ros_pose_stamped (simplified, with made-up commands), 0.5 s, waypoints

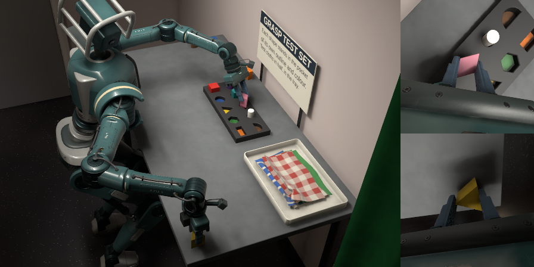R 170 -666 38, 0 1 -100, 7 -100 -1, 41. L 591 -81 71, 23 -41 -88, -85 -52 2, 28. Base. Camera -117 -1516 1247, 25 71 -66, 94 -33 0
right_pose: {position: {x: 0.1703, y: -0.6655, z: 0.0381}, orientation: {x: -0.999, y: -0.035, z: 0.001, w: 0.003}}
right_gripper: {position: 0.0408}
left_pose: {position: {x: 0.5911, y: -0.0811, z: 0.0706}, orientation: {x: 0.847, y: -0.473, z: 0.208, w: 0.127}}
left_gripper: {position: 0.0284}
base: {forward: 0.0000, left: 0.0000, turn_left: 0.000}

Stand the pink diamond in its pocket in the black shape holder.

right_pose: {position: {x: 0.1703, y: -0.6655, z: 0.0381}, orientation: {x: -0.999, y: -0.036, z: 0.000, w: 0.003}}
right_gripper: {position: 0.0311}
left_pose: {position: {x: 0.5919, y: -0.0810, z: 0.0626}, orientation: {x: 0.847, y: -0.473, z: 0.208, w: 0.127}}
left_gripper: {position: 0.0000}
